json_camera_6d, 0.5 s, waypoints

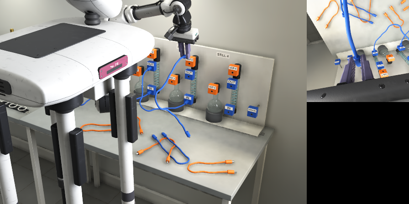R 131 -193 1608, 13 77 63, -86 -23 45, 14. Base. Camera 999, 1 -90 -44
{"arm": {"position": [0.131, -0.193, 1.608], "rotation": [-0.488, 0.603, -0.632, -0.864, -0.227, 0.450], "gripper": 0.014}, "base": [0.000, 0.000, 0.000]}

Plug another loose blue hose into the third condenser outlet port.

{"arm": {"position": [0.131, -0.193, 1.608], "rotation": [-0.488, 0.602, -0.633, -0.864, -0.226, 0.451], "gripper": 0.000}, "base": [0.000, 0.000, 0.000]}
